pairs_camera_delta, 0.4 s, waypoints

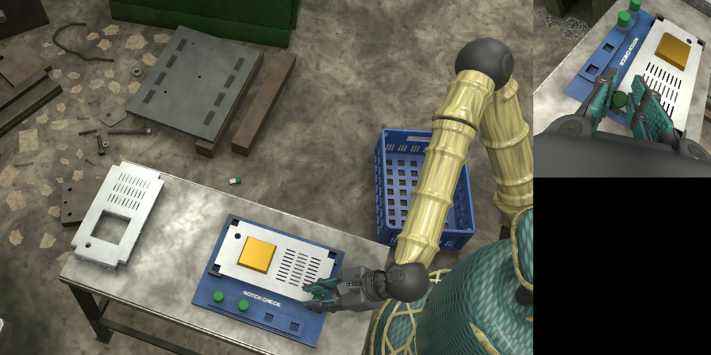R 108 266 1278, -72 28 64, 8 -87 48, 24. Base. Camera 1927, 2 -48 -88

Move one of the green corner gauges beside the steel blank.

position x=+0 y=+0 z=+1 grip=+18
